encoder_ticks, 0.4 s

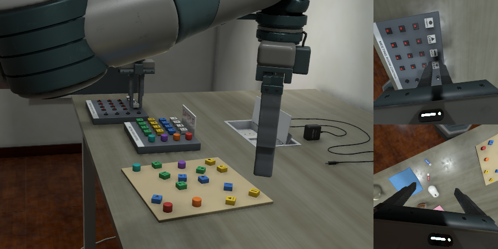R joints 104 44 -88 80 -82 103 -126, 673 -340 283, 0 0 -100, 29 96 0, 128. L joints 94 87 -106 80 92 -78 -84, 452 740 47, 0 0 -100, 97 23 0, 22. Torso joints 615. Base. Camera 491 -1001 534, 9 95 -31, 100 -7 5
3230,2550,1051,2962,1115,3223,614,128,3120,3036,840,2958,3097,1160,1097,22,615,0,0,2048

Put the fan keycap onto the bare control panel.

3230,2550,1051,2962,1115,3223,614,128,3119,3035,839,2956,3098,1161,1096,37,615,0,0,2048
